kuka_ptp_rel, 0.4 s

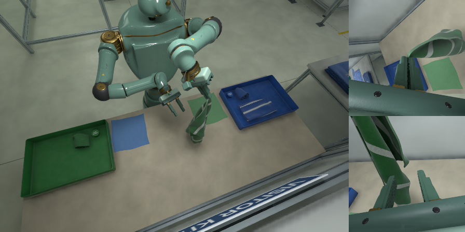R joints 90 24 -99 123 40 -97 123, 511 1 345, 90 27 -35, 29 -96 0, 40. L joints 129 -1 -102 56 132 -132 50, 582 85 561, 47 47 -75, -53 -53 -66, 2. Torso joints 401. Base. Camera 879 -190 1094, -42 19 -89, 33 94 4

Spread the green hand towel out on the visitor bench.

L: GRIP(0.0)
